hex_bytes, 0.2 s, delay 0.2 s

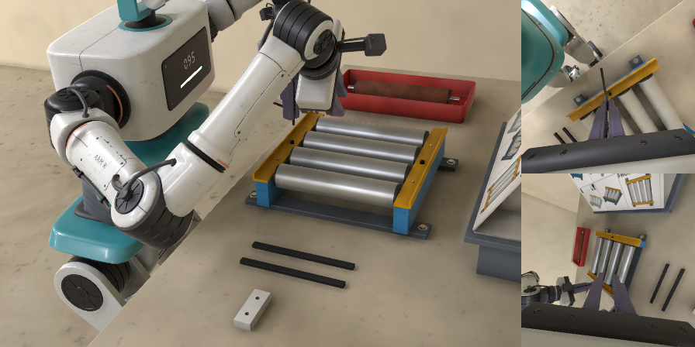R 91 454 981, 22 71 67, -22 71 -67, 22. L 19 601 1259, -3 100 -5, 78 5 62, 4. Base. Camera 755, -4 51 86, 100 8 0

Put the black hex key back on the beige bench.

800800800800800800D4A76B7687BA8D57DE3B3FFF800800800
